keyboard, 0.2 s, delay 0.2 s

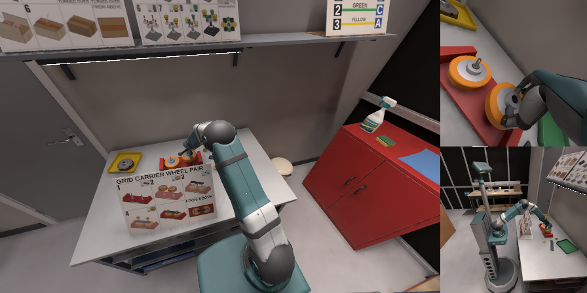R -204 709 661, -2 100 3, -48 -3 88, 18, tips 18 23 107, 17 68 108, 6 44 62. Base. Camera 792, 0 69 72, 100 0 0

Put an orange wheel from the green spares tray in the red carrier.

> f5 x15
